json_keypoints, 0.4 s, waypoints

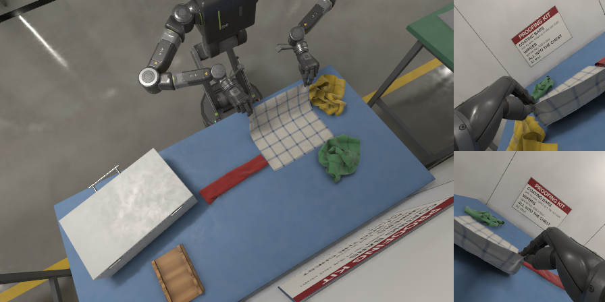R 522 -155 997, 55 12 -82, 82 9 56, 0, tips 15 45 124, 26 47 125, 6 49 126, -10 43 56, -22 42 51. L 520 158 997, 55 -12 -82, -82 8 -57, 0, tips 15 -43 124, 24 -47 125, 6 -47 125, -10 -43 56, -22 -42 51. Base. Camera 1040 -474 2019, -36 13 -92, 47 88 -6
{"right": {"points": [455.9, -169.6, 1095.4, 514.2, -155.6, 990.9, 530.6, -153.9, 1002.2], "thumb": [14.5, 44.5, 124.0], "index": [26.3, 47.2, 124.7], "middle": [5.6, 49.2, 126.0], "ring": [-10.0, 43.2, 56.1], "little": [-21.9, 41.7, 50.7]}, "left": {"points": [453.9, 173.2, 1096.0, 512.3, 159.2, 991.6, 528.7, 157.6, 1002.9], "thumb": [14.5, -42.7, 123.8], "index": [23.7, -47.2, 124.7], "middle": [6.1, -47.4, 125.3], "ring": [-10.0, -43.1, 55.9], "little": [-21.8, -41.7, 50.6]}, "base": [0.0, 0.0, 0.000]}

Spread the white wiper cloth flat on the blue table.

{"right": {"points": [423.6, -169.1, 1061.6, 480.6, -155.3, 956.4, 497.1, -153.4, 967.5], "thumb": [18.8, 72.0, 109.9], "index": [18.9, 34.1, 118.4], "middle": [4.7, 33.9, 116.9], "ring": [-10.2, 43.1, 55.8], "little": [-21.4, 41.3, 51.4]}, "left": {"points": [422.2, 173.3, 1062.4, 479.1, 159.1, 957.2, 495.7, 157.4, 968.3], "thumb": [18.4, -69.6, 110.5], "index": [18.5, -33.2, 118.1], "middle": [4.4, -34.2, 117.2], "ring": [-10.2, -43.3, 55.8], "little": [-21.4, -41.7, 50.5]}, "base": [-0.1, -0.1, 0.000]}
